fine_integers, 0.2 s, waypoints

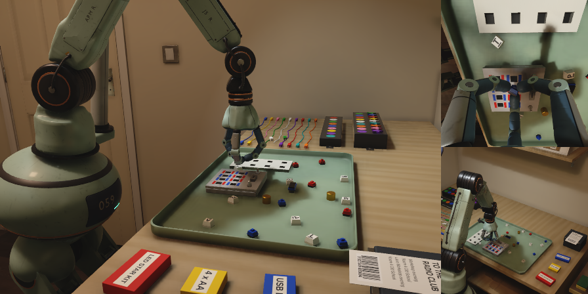R 393 111 55, 0 0 -100, 87 -50 0, 13, tips 0 -16 132, 12 6 132, -12 8 132. Base. Camera 644 -768 352, -32 91 -27, 95 32 -4
39312,11144,5463,27166,15740,3,1283,0,-1551,13205,1153,612,13177,-1244,779,13214,0,0,0

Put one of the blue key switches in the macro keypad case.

39220,10904,5461,27167,15737,-1,889,0,-1437,13145,954,582,13112,-1032,570,13070,-13,18,0
